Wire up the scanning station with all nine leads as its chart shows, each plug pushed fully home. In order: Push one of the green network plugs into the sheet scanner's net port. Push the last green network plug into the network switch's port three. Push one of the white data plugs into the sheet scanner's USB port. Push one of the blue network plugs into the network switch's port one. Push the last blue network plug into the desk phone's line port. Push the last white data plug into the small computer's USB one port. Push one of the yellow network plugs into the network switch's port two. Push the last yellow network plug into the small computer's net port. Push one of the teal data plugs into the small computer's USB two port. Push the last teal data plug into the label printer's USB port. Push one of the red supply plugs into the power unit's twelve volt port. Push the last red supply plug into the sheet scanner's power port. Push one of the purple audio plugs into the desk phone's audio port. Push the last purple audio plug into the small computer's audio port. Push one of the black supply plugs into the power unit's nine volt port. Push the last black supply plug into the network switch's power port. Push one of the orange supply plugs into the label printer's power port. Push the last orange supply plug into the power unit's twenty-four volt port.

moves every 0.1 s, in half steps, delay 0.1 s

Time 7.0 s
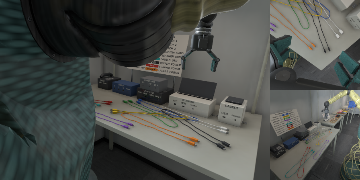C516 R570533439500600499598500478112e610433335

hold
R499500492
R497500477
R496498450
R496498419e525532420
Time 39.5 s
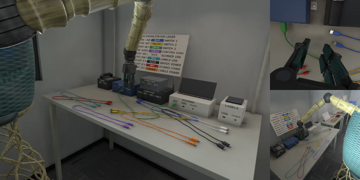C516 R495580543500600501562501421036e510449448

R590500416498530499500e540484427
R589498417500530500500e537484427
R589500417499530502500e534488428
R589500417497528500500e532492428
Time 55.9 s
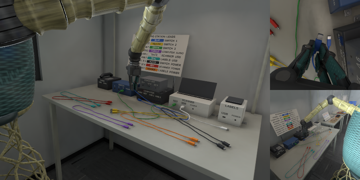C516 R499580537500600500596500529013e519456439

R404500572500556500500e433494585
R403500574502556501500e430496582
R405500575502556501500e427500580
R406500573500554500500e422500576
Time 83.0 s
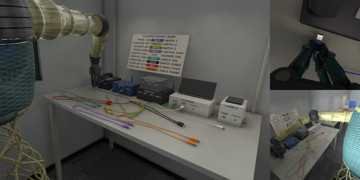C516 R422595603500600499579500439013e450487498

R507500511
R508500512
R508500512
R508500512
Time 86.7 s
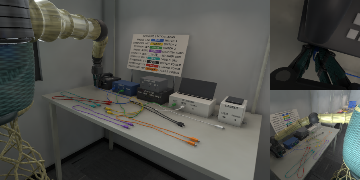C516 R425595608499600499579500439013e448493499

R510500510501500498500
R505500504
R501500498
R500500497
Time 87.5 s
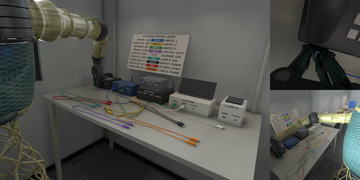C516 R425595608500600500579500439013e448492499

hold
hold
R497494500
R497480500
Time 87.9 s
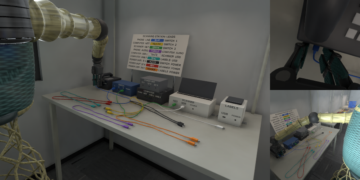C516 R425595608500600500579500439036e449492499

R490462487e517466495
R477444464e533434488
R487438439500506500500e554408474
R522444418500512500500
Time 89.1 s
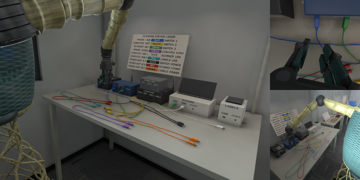C516 R454580570501600502558501419036e485454475

R599500423498524499500e557468438
R599498423498524499500e555472437
R599500423498522499500e551474436
R599500423500522500500e548476436
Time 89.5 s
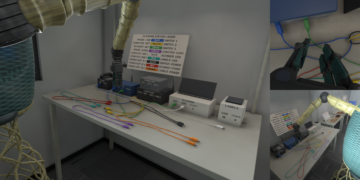C516 R475580553502600501543500410036e497447462

R598500425500522497500e547478435
R598498425500524497500e544482435
R598500425498524499500e539484434
R598498425498522499500e538484433
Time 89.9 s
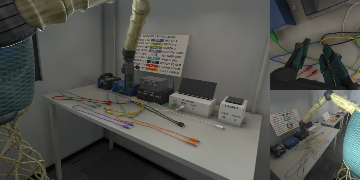C516 R496580536504600501527500404036e508442447

R598500425500522497500e538488433
R598498425500524497500e535490433
R597500423498524499500e534494435
R598500425498522499500e532496434
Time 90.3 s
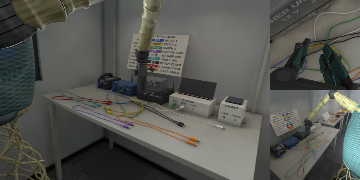C516 R517580520505600501510501400036e516440432

R600500426500522497500e529498434
R598500425500524497500e528502436
R598498425498524499500e525502436
R598498425498522499500e524504437
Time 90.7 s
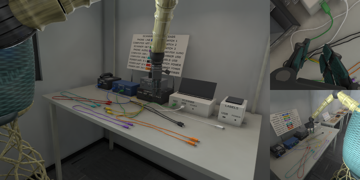C516 R539580503506600500492500400036e523440417

R597500423500522497500e523506439
R598500425500524497500e522508441
R598500425498524499500e520514442
R598500425497522498500e518516445
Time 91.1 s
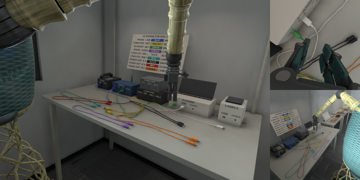C516 R560580487506600499475501403036e528441403

R597500423498522496500e517516450
R597498423500522497500e515516453
R598498425500524497500e515520456
R598500425498524499500e514524460
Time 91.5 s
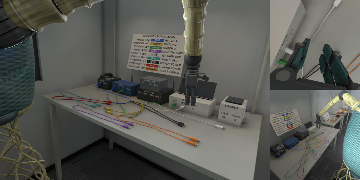C516 R581580470507600497459500409036e532445391

R593502428498522499500e513526467
R582504435498518496500e512526472
R568504447498516496500
R552510460500514497500
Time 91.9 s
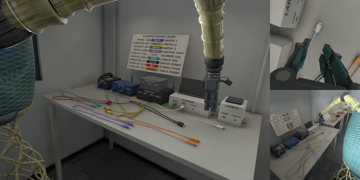C516 R601581455507600495445500417036e535451383

R534514476498508499500
R517516488
R505512497
hold
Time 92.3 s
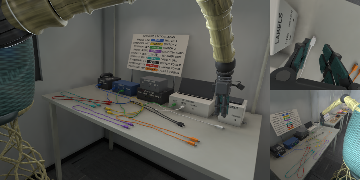C516 R610584448507600494439499420036e537456383

R497498500501500498500
hold
hold
hold
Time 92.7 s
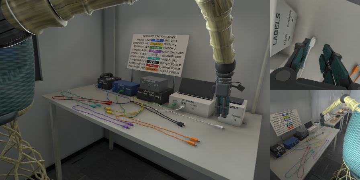C516 R610585448507600494439500420036e537456383

hold
R498498503
hold
hold
hold
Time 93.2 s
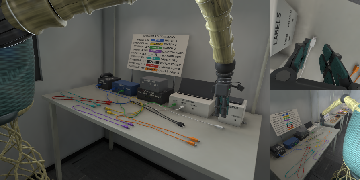C516 R610585448508600494439500420036e537456383

R494508508500504500500
R489522514500506500500
R485538522500508500500e503520525
R483550525500510500500e505530532
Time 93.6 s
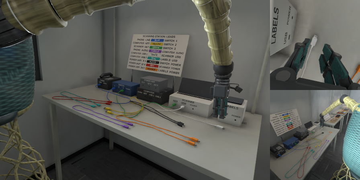C516 R608588450507600494437500422036e537457385

R487548520e503526528
R491540511500504500500e504524521
R496532505e504524514
R497532500e504522508
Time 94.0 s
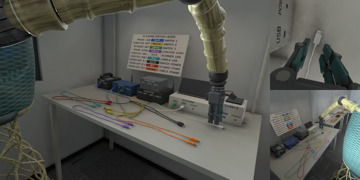C516 R606598454507600493433500426036e538462391

R499526502e503518505
R497520500
hold
hold
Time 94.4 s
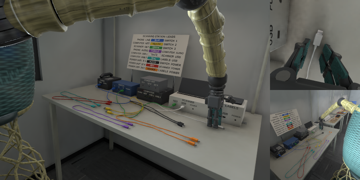C516 R606602454507600494433500425036e539466392

hold
R499508502500500497490
R499508502500500497490
R500510503501500498469
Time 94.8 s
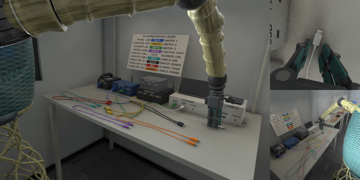C516 R606602454507600493434500425026e539466392

hold
hold
R503508502
R503502502
R503490502
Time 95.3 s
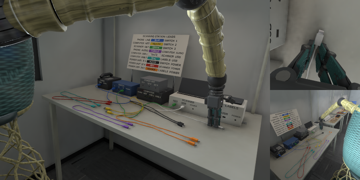C516 R605602454507600493434499425016e539466392

R502464501
R498430499
R492408504500492500500e490446474
R482402513497478500500e486444469
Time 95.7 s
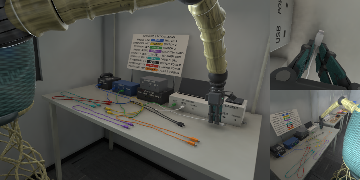C516 R606595454507600494434501425016e538461390

R471422523497460500500
R462452531499442502500
R454476535499432502500e497486482
R452490538500428500500e500496484
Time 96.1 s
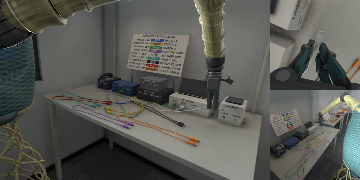C516 R601579458509600496457500410016e535451385

R452496538500428500500e501502486
R452498538500430500500e503506487
R450498540500430500500e503508490
R449498541500430500500e504508495
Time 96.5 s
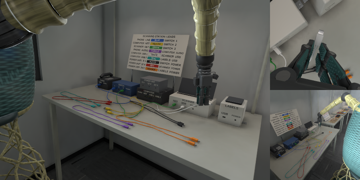C516 R590578466509600501509500400016e535451382

R437500547500432500500e503508502
R421500557500434500500e499500514
R412500566500442500500e498500529
R406498571500456500500e495494539
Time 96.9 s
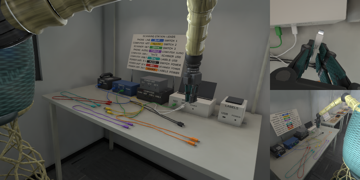C516 R577578477508600505557499418016e535451383

R403500571502470501500e490488551
R400498571502480501500e487486558
R401498570499486502500e484486562
R401500570e481486569
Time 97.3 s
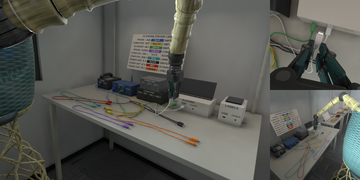C516 R557578492506600507576500435016e533449394

R403500571502498501500e476484575
R402502568502498501500e474486574
R409506566e474492574
R417516562e474502574
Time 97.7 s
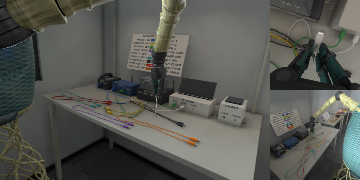C516 R536578507506600507579500438016e528445409

R436532554500498500500e479516568
R461546543
R484554530
R498552519502500501500
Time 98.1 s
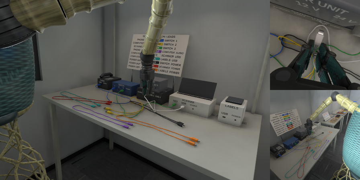C516 R522584519506600506579499439016e523448425

R505542509
R506528505
R503514502
R499504502e503506500
